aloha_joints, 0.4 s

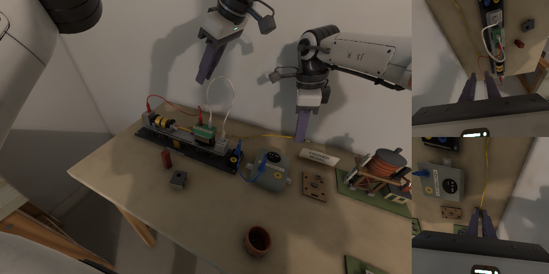R joints 107 -2 -122 37 -63 93 -52, 604 -115 74, -2 -20 -98, 100 -8 0, 10. L joints 125 7 -121 52 -73 102 -69, 591 198 226, 14 42 -90, -97 23 -4, 26. Torso joints 282. Base. Camera 149 29 408, 70 26 -66, 35 -94 0
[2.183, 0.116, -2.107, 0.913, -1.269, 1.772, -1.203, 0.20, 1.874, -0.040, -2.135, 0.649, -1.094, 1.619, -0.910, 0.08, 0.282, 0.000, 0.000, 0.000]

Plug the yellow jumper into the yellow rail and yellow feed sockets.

[2.061, -0.064, -2.089, 0.781, -1.284, 1.725, -1.140, 0.20, 1.932, 0.190, -2.150, 0.844, -1.140, 1.578, -0.964, 0.00, 0.282, 0.000, 0.000, 0.000]
